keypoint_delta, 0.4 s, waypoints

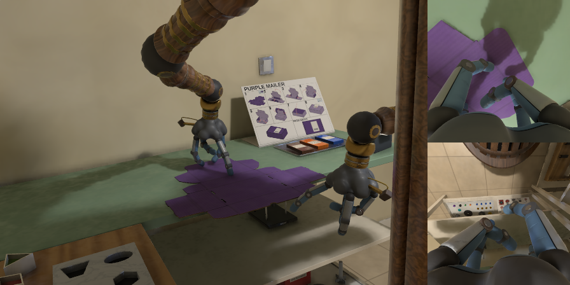R 317 504 909, -16 98 6, -92 -17 36, 85, tips 0 34 122, 27 0 179, 0 139 161, -27 0 179. L -58 417 1334, -13 97 18, -56 -23 80, 86, tips 0 -35 122, 28 0 179, 0 -141 161, -28 0 179. Base. Camera 1299, -2 25 97, 100 9 0

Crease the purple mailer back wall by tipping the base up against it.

R499499500496500502504501499t500499499i500500500m500501499r500500500 L500514499503500498498499505t500500500i500500500m499504502r500500500 B500500500
